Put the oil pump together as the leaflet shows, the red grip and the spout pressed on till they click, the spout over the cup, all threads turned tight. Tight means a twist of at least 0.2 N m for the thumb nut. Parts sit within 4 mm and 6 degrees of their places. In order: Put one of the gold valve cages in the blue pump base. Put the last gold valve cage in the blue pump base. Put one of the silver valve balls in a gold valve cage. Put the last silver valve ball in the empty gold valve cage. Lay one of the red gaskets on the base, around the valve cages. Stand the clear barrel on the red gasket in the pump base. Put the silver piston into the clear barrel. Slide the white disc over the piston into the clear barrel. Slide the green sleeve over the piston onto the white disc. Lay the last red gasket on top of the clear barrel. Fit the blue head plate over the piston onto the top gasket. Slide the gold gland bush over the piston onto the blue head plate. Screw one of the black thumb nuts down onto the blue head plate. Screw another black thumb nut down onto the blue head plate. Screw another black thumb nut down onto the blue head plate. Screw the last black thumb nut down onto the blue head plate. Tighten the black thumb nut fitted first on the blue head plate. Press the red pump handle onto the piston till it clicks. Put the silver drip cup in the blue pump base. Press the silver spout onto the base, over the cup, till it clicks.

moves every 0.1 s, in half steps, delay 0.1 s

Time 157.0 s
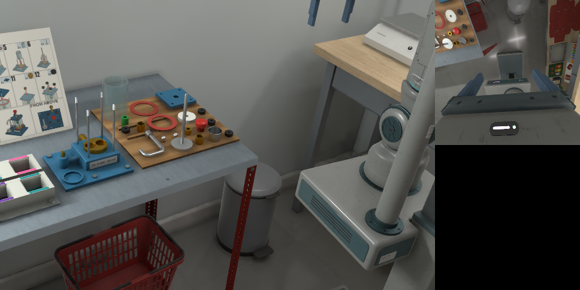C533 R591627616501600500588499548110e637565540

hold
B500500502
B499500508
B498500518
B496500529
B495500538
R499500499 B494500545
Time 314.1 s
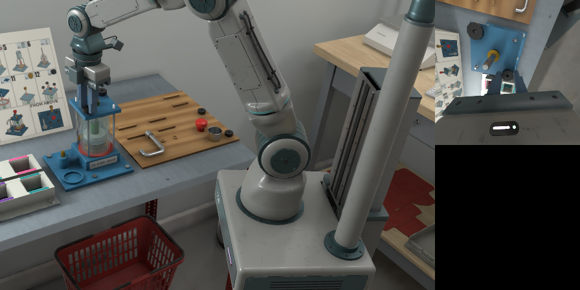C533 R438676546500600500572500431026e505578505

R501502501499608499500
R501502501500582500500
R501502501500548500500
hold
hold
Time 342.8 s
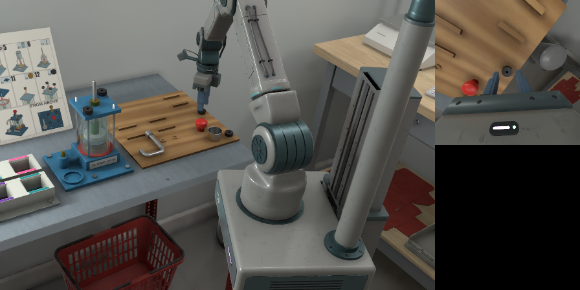C533 R511717634501600500530500595037e525598570

R500518500
R500508500
hold
hold
R501500499500500500483
hold
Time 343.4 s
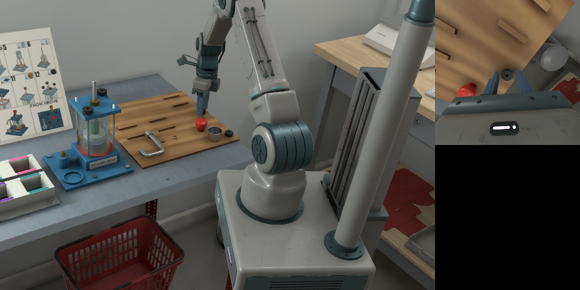C533 R511720634501600500530500595037e524601571

R500500500
hold
hold
R500500500500500500495
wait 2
R500482500
R499462499
R494436494500496500500
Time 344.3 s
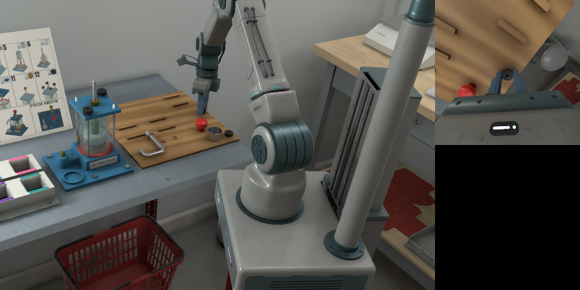C533 R511719634501600500530500595025e524600571

R487422487500488500500
R466422469500470500500
R446434450500452500500
R430448440500440500500
R429458436499438499500
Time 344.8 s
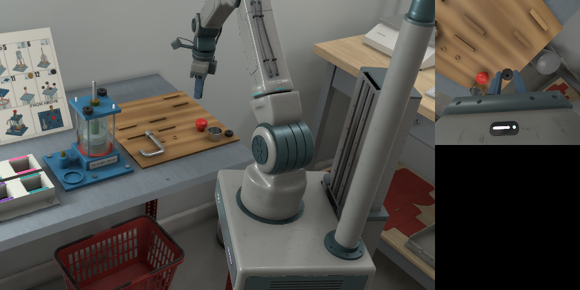C533 R505702629500600500511500599025e526590561

R426462436499436499500
R427462434500436500500
R427460434500436500500
R429460436499438501500
R426460436499438501500
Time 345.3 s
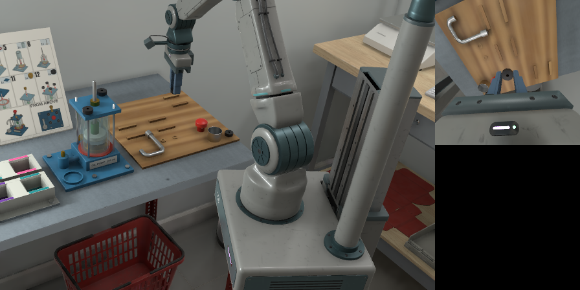C533 R487692613501600500457500590025e524583551

R427462437500438500500
R427460437500436500500
R427462437500436500500
R427462437500436500500
R427462434500438500500
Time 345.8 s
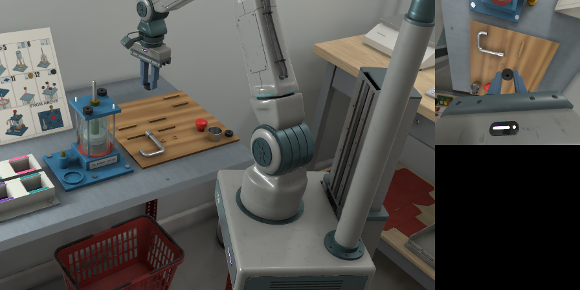C533 R468682597501600500416500554025e523579543

R427460434500438500500
R427460437500438500500
R429462436500436500500
R429462436500436500500
R427462434499436501500
